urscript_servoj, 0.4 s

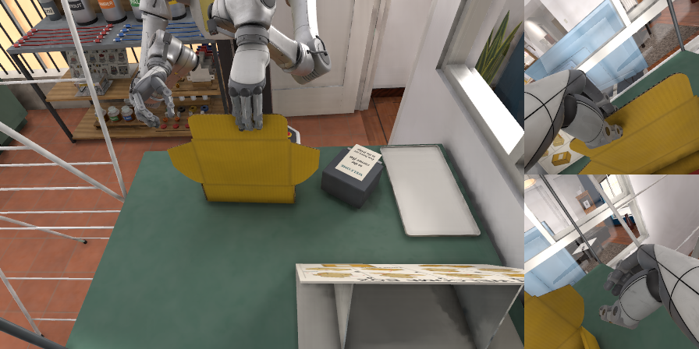R joints 29 22 -32 128 -15 -90 117, 650 -142 200, 72 52 -47, 59 -81 1, 25, tips 15 30 134, 25 71 135, 7 71 135, -12 72 132. L joints 66 15 -19 87 18 -99 33, 791 96 280, 15 -1 -99, -99 6 -15, 1, tips 17 -38 134, 25 -56 136, 6 -56 136, -12 -60 131. Torso joints 632. Base. Camera 1301 173 690, -66 -7 -75, -3 100 -7
servoj([0.4988, 0.3786, -0.5555, 2.2371, -0.2572, -1.5769, 2.0458]) # right
rq_move(194) # right
set_thumb([0.015, 0.030, 0.134]) # right
set_index([0.025, 0.071, 0.135]) # right
set_middle([0.007, 0.071, 0.135]) # right
set_ring([-0.012, 0.072, 0.132]) # right
servoj([1.1522, 0.2692, -0.3389, 1.5126, 0.3160, -1.7276, 0.5810]) # left
rq_move(252) # left
set_thumb([0.017, -0.038, 0.134]) # left
set_index([0.025, -0.056, 0.136]) # left
set_middle([0.006, -0.056, 0.136]) # left
set_ring([-0.012, -0.060, 0.131]) # left
set_torso([0.632])
set_base([0.000, 0.000, 0.0000])

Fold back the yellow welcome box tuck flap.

servoj([0.4980, 0.3785, -0.5559, 2.2357, -0.2578, -1.5753, 2.0463]) # right
set_middle([0.007, 0.071, 0.136]) # right
servoj([0.9227, 0.2971, -0.4251, 1.8025, 0.0313, -1.4670, 0.6667]) # left
rq_move(255) # left
set_thumb([0.020, -0.066, 0.123]) # left
set_index([0.021, -0.038, 0.128]) # left
set_middle([0.005, -0.047, 0.131]) # left
set_ring([-0.012, -0.052, 0.129]) # left
set_base([0.000, 0.000, 0.0001])
